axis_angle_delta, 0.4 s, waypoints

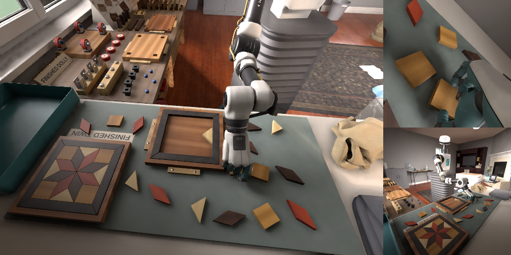R 631 -360 12, 0 1 -100, 100 -5 0, 27, tips 16 18 107, 16 77 108, 6 44 68, -9 40 60, -21 39 54. Base. Camera 886 -529 538, -63 6 -77, 8 100 1

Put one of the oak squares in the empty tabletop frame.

position: 0.0 0.0 1.3; gripper: 1.2; thumb: 0.1 1.4 -0.3; index: 0.2 -1.4 -0.4; middle: 0.0 0.0 -0.3; ring: -0.1 0.1 -0.2; little: 0.0 0.1 -0.2
base: 0.0 0.0 0.0
